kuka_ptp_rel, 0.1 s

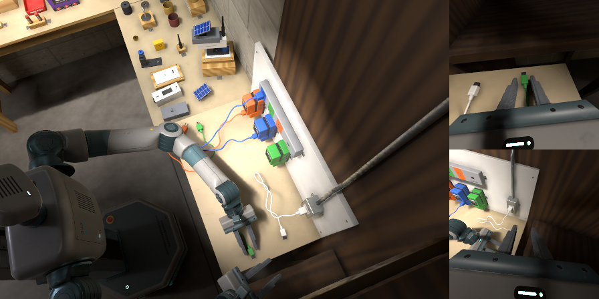R joints 95 75 -67 125 -104 73 40, 615 -377 316, 75 16 -64, 21 -98 -1, 39. L joints 63 2 -72 82 -106 53 -18, 599 -288 20, 4 -76 -64, -100 -6 0, 35. Torso joints 691. Base. Camera 522 -335 1278, 10 34 -93, 93 -37 -3

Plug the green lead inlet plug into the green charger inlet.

L: PTP_REL {A1 -0.15, A2 0.12, A3 0.06, A4 0.11, A5 0.02, A6 -0.18, A7 -0.14}
L: GRIP(0.0)
